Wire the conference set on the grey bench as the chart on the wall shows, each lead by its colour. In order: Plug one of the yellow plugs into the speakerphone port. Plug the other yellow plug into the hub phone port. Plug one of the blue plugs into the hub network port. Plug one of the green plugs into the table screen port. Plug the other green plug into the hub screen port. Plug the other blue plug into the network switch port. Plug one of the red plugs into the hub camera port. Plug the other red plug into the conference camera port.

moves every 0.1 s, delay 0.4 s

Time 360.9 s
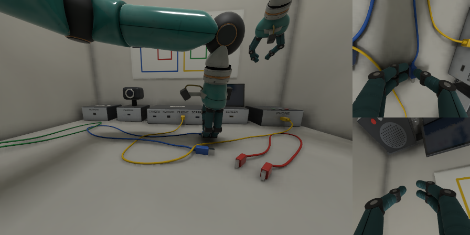C512 R590464384533561571409500543020t500481646i512518647m488518647e593438272 L523528335499594534497466594010t500513643i512486646m488486646e449463319 E516512

L499507506484500501500t500507503m500496502
L499505506483499500500t500503501i500498501
L499504506484499499500t500498499
L500504504490500500500t500496498
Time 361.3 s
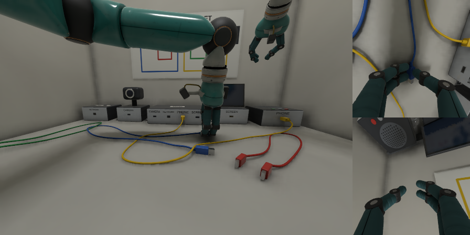C512 R590464384533561571409500543020t500481646i512518647m488518647e593438272 L523528338500596527498473596010t500514644i512487646m488487645e448463319 E516512

L500505501496500500500t500496499m500499501
L500506499499500500500
L500506500t500495500i500504500m500504500
Lt500495500i500505500m500505500
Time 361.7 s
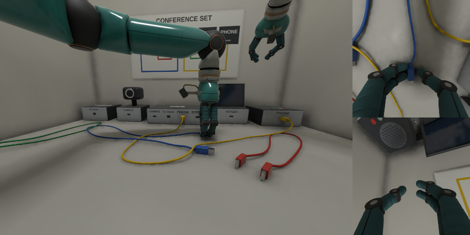C512 R590464384533561571409500543020t500481646i512518647m488518647e593438272 L523529339500600504498496600018t500520647i512484647m488484647e450467319 E516512

Lt500494500i500506500m500506500
L499506500t500499500i500501500m500506500
Lt500496498i500504498m500503498
Lt500488495i500509496m500508496
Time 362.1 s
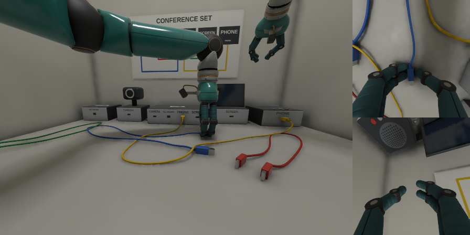C512 R590464384533561571409500543020t500481646i512518647m488518647e593438272 L523529340501600500498500600015t500516646i512484647m488484647e450468319 E516512

Lt500481491i500514494m500512494
Lt500480491i500515494m500513494
Lt500482491
Lm500514494
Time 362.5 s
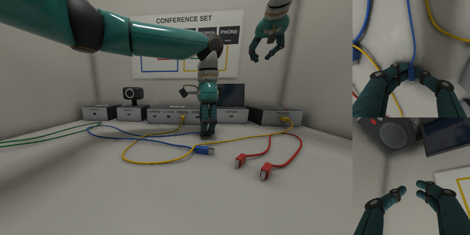C512 R590464384533561571409500543020t500481646i512518647m488518647e593438272 L523529339501600500498500600010t500514646i512487647m488488647e450468319 E516512

L499503499
L499499499
L499493499
L500485500t500485493i500512495m500512495
L500482500t500488495i500510497m500509497
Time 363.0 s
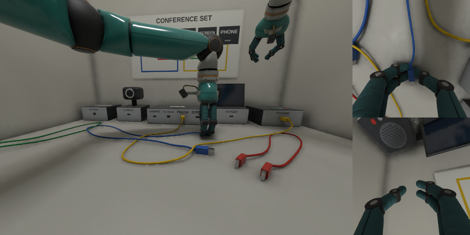C512 R590464384533561571409500543020t500481646i512518647m488518647e593438272 L523529340501600501498499600006t500512645i512488646m488489646e450468319 E516512

L500488500i500510496e500489499
L500496500e502494500
Lm500510496
hold
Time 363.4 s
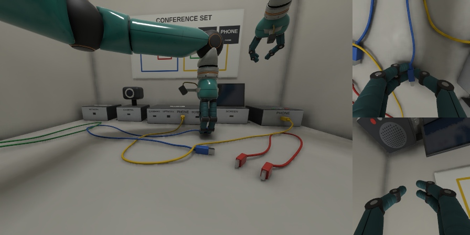C512 R590464384533561571409500543020t500481646i512518647m488518647e593438272 L522526339500600500498500600006t500512645i512488646m488489646e450466319 E516512

hold
hold
L500510500
L500519500
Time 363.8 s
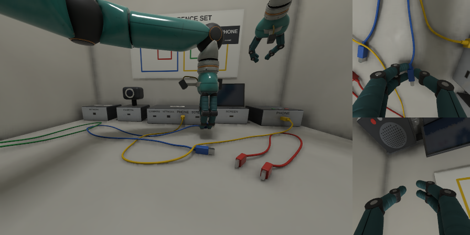C512 R590464384533562571410500543020t500481646i512518647m488518647e593438272 L522523339500600500498500600007t500512645i512488646m488489646e450464319 E516512

L500519500
L500512500t500490496i500508497m500507497
L500506500t500497499i500503499m500503499
L500506500t500501500i500499500m500499500
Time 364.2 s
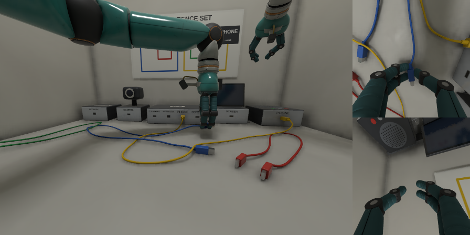C512 R590464384533561571409500543020t500481646i512518647m488518647e593438272 L523525339500600500498500600007t500512645i512488646m488489646e450464319 E516512

Lt500502500i500498500m500498500
Lt500504500i500496500m500496500
Lt500505500i500495500m500495500
Lt500510501i500491501m500490501
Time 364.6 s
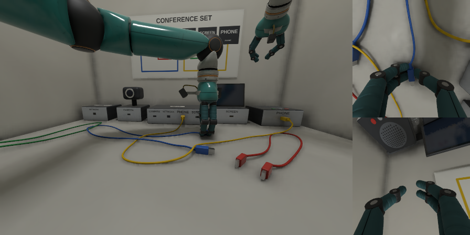C512 R590464384533561571409500543020t500481646i512518647m488518647e593438272 L523529339500600500498500600007t500512645i512488646m488489646e450467319 E516512

Lt500511502i500490502m500489502
Lt500511502i500490502m500488502
L499505500501500501500t500505502i500495502m500495502
L499500499506497501500t500496500i500502500m500503500
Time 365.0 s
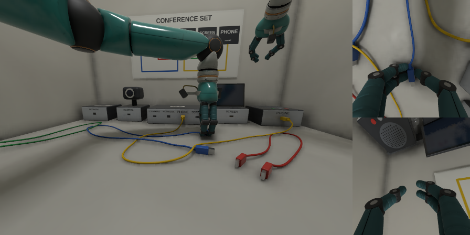C512 R590464384533562571409500543020t500481646i512518647m488518647e593438272 L523530340500600500498500600011t500514644i512486645m488487645e450467319 E516512

L500494497512494502500t500487497i500509498m500509498
L501487495516492502500t500481493i500514496m500514496
L502482492516492502500
L502485491515493501500t500509503i500494502m500494502
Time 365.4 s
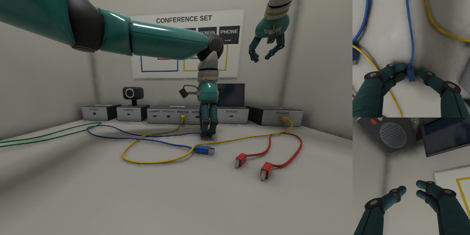C512 R590464384533561571409500543020t500481646i512518647m488518647e593438272 L523529340500600502497498600025t500522645i512480646m488480646e450467319 E516512

L501491492513495501500
L500496495507497501500
L501498498502499500500t500505502
L500500500m500498501
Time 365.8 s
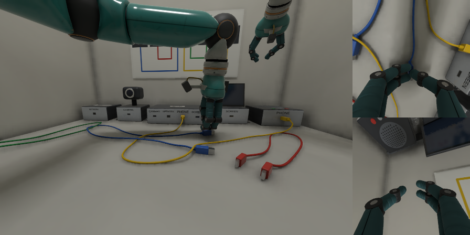C512 R590464384533561571409500543020t500481646i512518647m488518647e593438272 L523524337496597524487476596000t500505639i512493643m488493643e450462319 E516512

hold
R500500500 L500500500
L500500499
L499501499
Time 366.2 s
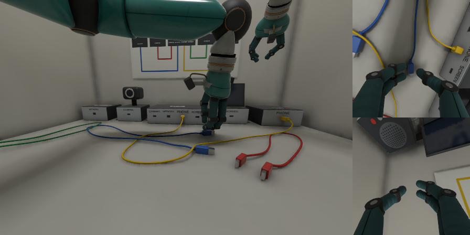C512 R590464384533561571409500543020t500481646i512518647m488518647e593438272 L523522336494594533483467593020t500520645i512482646m488482646e452459318 E516512

hold
hold
hold
L501509502498497500500t500499500m500501500
L503518503497496500500t500495498i500503499m500504498
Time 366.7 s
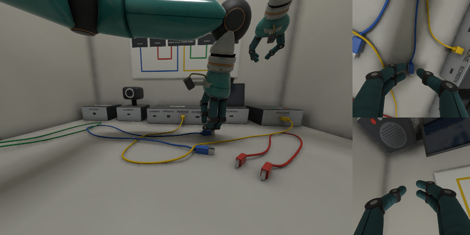C512 R590464384533562571409500543020t500481646i512518647m488518647e593438272 L523522335494594532483467593021t500520646i512482646m488481647e451459318 E516512

L502518502498497500500t500497500i500502501m500503500
L501512501t500495498i500503499m500504499
L500506502t500490496i500508497m500508497
L499506504t500483493i500513495m500513495
L498505505498500500500t500485494i500510496
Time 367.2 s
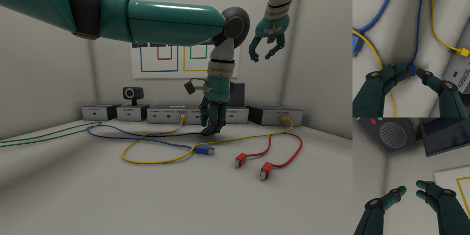C512 R590464384533561571410500543020t500481646i512518647m488518647e593438272 L523526336493595530480469593019t500518645i512482646m488483646e453462319 E516512

L498505505496501499500t500491497i500505499m500505499
L498506506494500499500t500495499i500503499m500504499
L498507508492500499500t500498501i500502500m500503500
L498508509489500498500t500499501i500502500m500502500
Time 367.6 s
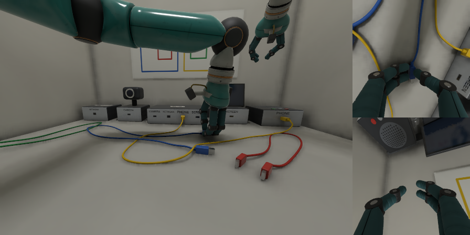C512 R590464384533561571409500543020t500481646i512518647m488518647e593438272 L524528338493595530479469593004t500511642i512490644m488490644e453463319 E516512

L497509508486500497500t500503502i500499501m500500501
L497510508485500497500t500504502i500499501m500499501
L497510507486500498500t500504502i500499501
L498511505491500499500t500505502i500500501m500500501
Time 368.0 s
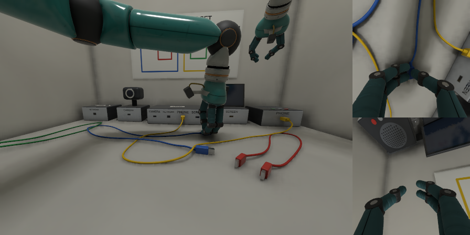C512 R590464384533561571409500543020t500481646i512518647m488518647e593438273 L523528339495597523479477595001t500508641i512489644m488490644e452464319 E516512

L498511503m500501500
L499511500t500502502i500501500m500501500
L499512501t500500501m500502500
Li500501500
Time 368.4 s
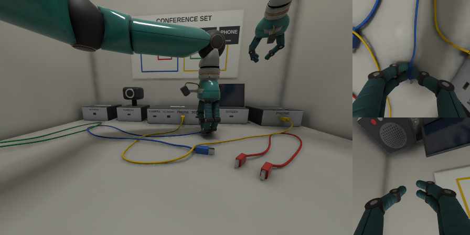C512 R590464384533561571409500543020t500481646i512518647m488518647e593438272 L523528341500600503478497598005t500509642i512486646m488487646e451467319 E516512

hold
L499511501
L499509501
L499505501
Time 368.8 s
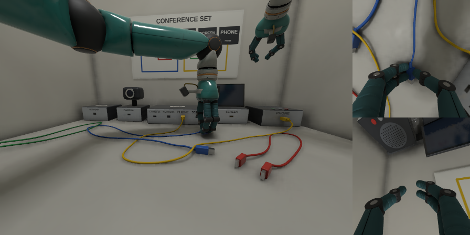C512 R590464384533561571409500543020t500481646i512518647m488518647e593438272 L523528342501600500478500598007t500511643i512487645m488488645e451468319 E516512

L499500501
L499492500
L499485500
L500487500t500498500i500502500m500502500
Lt500497499i500503499m500503499
L500500500t500496499m500504499
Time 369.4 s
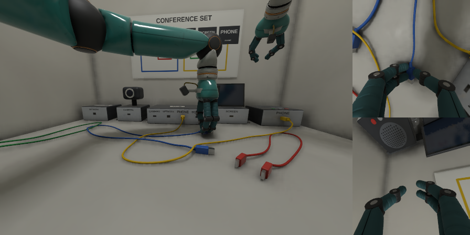C512 R590464384533562571409500543020t500481646i512518647m488518647e593438272 L523527341500600500479500598008t500512643i512487645m488488645e451467319 E516512

Lt500495499i500504499m500505499
L500502500t500495498i500505498m500505498e500497500
L500510500t500494498i500506498m500507498
L500518500t500493497i500508497m500508497
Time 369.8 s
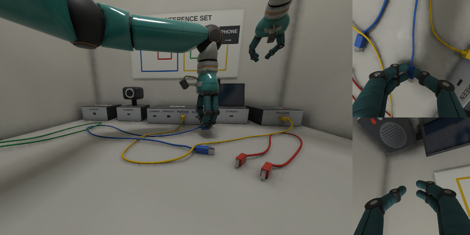C512 R590463384533561571409500543020t500481646i512518647m488518647e593438272 L523523341500600500478500598006t500511644i512487646m488488646e451465319 E516512

L500517500t500492497
L500513500t500494498i500506498m500506498
L500513500t500498500i500502500m500502500
L500514500t500501500i500499500m500499500
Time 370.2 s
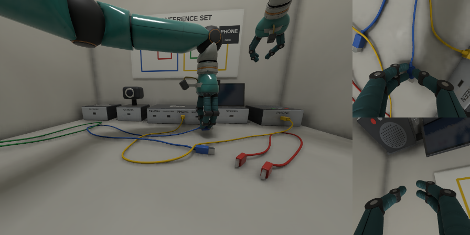C512 R590464384533562571409500543020t500481646i512518647m488518647e593438272 L522525342500600500478500598005t500510644i512487646m488488646e451465319 E516512

Lt500503500i500497500m500497500
L499514500t500504501i500496500m500496501
Lt500506502i500494501m500495502
Lt500510503i500491502m500490502
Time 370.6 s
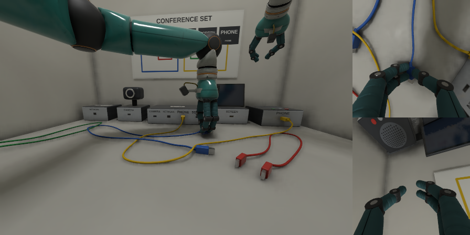C512 R590463384533561572410500543020t500481646i512518647m488518647e594438273 L523527342501600501478499598004t500509643i512488646m488489646e451467319 E516512

Lt500512503i500491502m500490502
Li500493501m500492501
Lt500509502i500493502m500492502
L500504499502500501500t500501501i500499501m500498501
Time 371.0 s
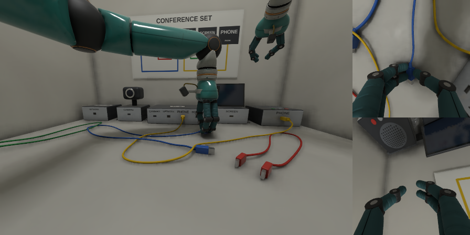C512 R590464384533561571409500543020t500481646i512518647m488518647e593438273 L523528342501600500478500598010t500513643i512485645m488486645e451467319 E516512

L500498499508499502500t500493498i500505499m500505499
L500492496512499503500t500484495i500511497m500511497
L499484493514499504500t500482493i500513496m500513496
L498483490514499503500t500506503i500497502m500497502
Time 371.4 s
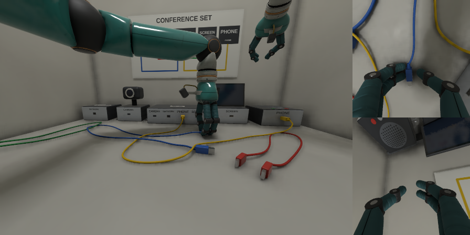C512 R590463384533561571409500543020t500481646i512518647m488518647e593438272 L523529342501600500478500598023t500520644i512480646m488480646e451468319 E516512

L498487490513500503500t500512505
L499493493509500502500
hold
hold
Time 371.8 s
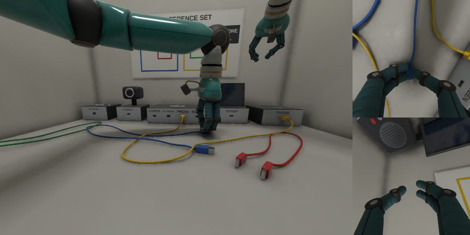C512 R590463384533562571409500543020t500481646i512518647m488518647e593438272 L522526340496599516477484596002t500508641i512489643m488489643e450464319 E516512

hold
R500500500
hold
hold
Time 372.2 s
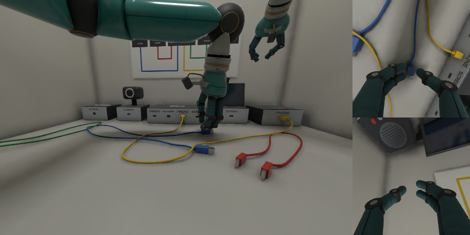C512 R590463384533561571410500543020t500481646i512518647m488518647e593438272 L522522337494596529478471593020t500519646i512482647m488482647e450460319 E516512

L503509499503495501500t500497499i500502499m500502499
L506516498505491502500t500491497i500507498m500506498
L506515498504493501500t500497499i500502499m500502499
L502509500t500492497i500506498m500506498
L499505502t500501501i500500501m500499501
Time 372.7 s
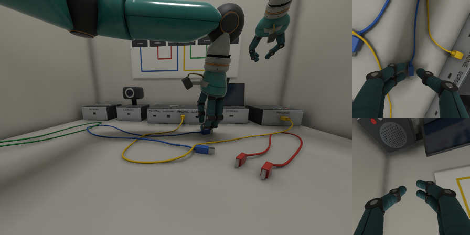C512 R590463384533561571409500543020t500481646i512518647m488518647e593438272 L522522338493595529477470593021t500520646i512482647m488482647e451460319 E516512

L498502504t500498500i500502500m500502500
L498502505t500498500i500502500m500502500
L498502505t500496499i500504499m500504499
L497503506498500500500t500505503i500498501m500498501
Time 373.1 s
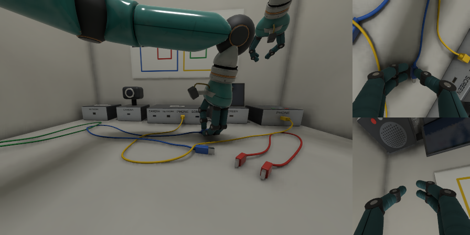C512 R590463384533562571410500543020t500481646i512518647m488518647e593438272 L523527337489594533470465589009t500513643i512487645m488487645e455463318 E516512

L497503506496500499500t500508503
L497504506490500497500t500510504
L498505505484500495500t500507503
L498504504482500494500
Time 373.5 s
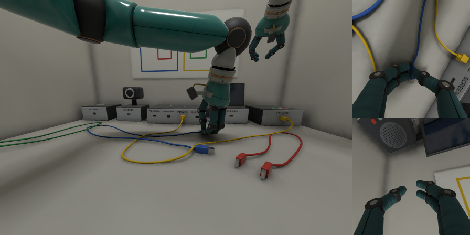C512 R590463384533561571409500543020t500481646i512518647m488518647e593438272 L523527339489594533470466589003t500509642i512489645m488488645e454463318 E516512

L498502504482500494500t500499500
L498503503487500496500t500497499
L499503502493500498500t500496498
L500504500497500499500
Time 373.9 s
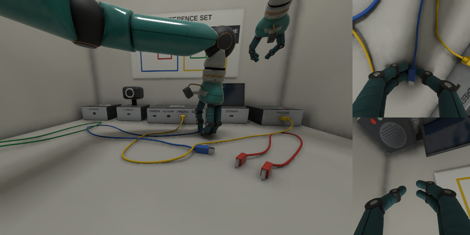C512 R590464384533562571409500543020t500481646i512518647m488518647e593438272 L522529341494599516468483593017t500520647i512486646m488486646e452465319 E516512

L500505499t500497499
Lt500497499
Lt500495500i500504500m500504500
Lm500505500
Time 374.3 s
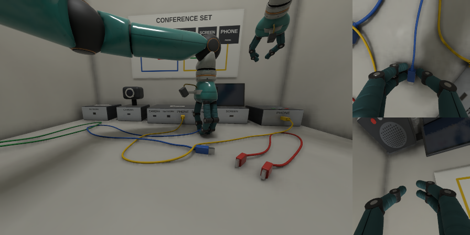C512 R590463384533561571409500543020t500481646i512518647m488518647e593438272 L522529342500600501468499595016t500518646i512486646m488485646e450468319 E516512

L500504499t500501500i500505500m500499500
Li500505500m500499500
Li500505500
Li500505500
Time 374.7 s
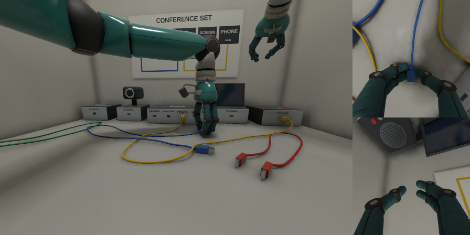C512 R590463384533561571410500543020t500481646i512518647m488518647e593438272 L522529342500600501468500595013t500516646i512487646m488485647e450469319 E516512

Li500505500
Lt500496499i500503499m500503499
Lt500488496i500508496m500508497
Lt500482492i500513493m500513494
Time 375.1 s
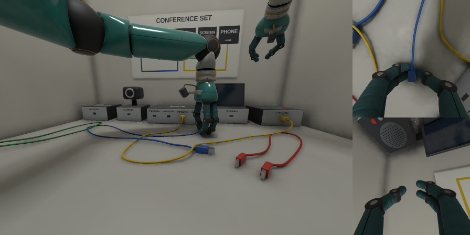C512 R590463384533561571409500543020t500481646i512518647m488518647e593438272 L522529342500600500468500595013t500518645i512491647m488485647e450469319 E516512

Lt500481491i500514493m500513494
L500503499t500482492m500513495
L500501499
L500497499
